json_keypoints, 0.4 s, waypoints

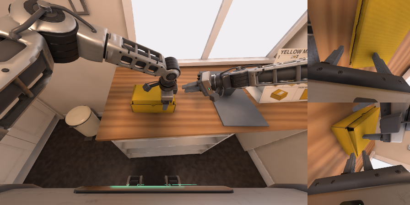R 485 -161 948, 35 74 -58, 0 62 79, 20. L 450 -55 902, 18 0 -98, 98 -1 18, 84. Base. Head 0 52. Camera 115 0 1309, 62 0 -79, 0 -100 0
{"right": {"points": [443.3, -249.4, 1017.6, 484.9, -173.4, 932.2, 485.1, -148.5, 964.0]}, "left": {"points": [428.7, -54.1, 1020.4, 501.5, -55.1, 911.8, 399.4, -54.3, 893.0]}, "base": [0.0, 0.0, 0.000], "head": [-0.001, 0.907]}

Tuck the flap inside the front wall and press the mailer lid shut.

{"right": {"points": [443.3, -248.7, 1016.7, 485.3, -172.5, 931.6, 485.3, -147.7, 963.4]}, "left": {"points": [427.9, -54.1, 1002.6, 499.5, -55.0, 893.3, 397.5, -54.3, 875.5]}, "head": [0.005, 0.904]}
